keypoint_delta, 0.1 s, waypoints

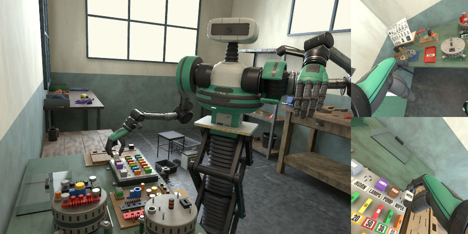R -274 476 1154, -4 100 -1, -91 -4 -42, 22, tips 15 28 124, 24 65 126, 7 65 125, -10 42 56, -22 42 51. L 370 115 690, 0 100 0, 49 0 87, 96, tips 15 12 123, 21 -106 124, 4 -106 125, -13 -107 122, -28 -104 102. Base. Camera 554, 1 22 97, 100 -6 0

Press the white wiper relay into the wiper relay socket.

R500500500488499495513500506t505538482i497479492m498482491r500500500l501499501 L499500499501500501501500501 B500500500
